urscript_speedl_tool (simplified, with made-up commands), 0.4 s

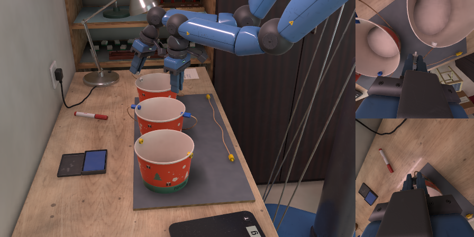R -169 534 1315, -41 91 4, 52 20 83, 14. L -7 536 1150, -3 100 8, 54 -5 84, 14. Base. Camera 1506, 0 50 87, 100 1 0

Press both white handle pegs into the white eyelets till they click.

right: speedl(in_tool([0.000, -0.003, 0.002, 0.00, 0.00, 0.00]), a=5)
right: rq_move(255)
left: speedl(in_tool([0.001, 0.000, 0.002, 0.00, 0.00, 0.01]), a=5)
left: rq_move(254)
set_base([0.000, 0.000, 0.000])
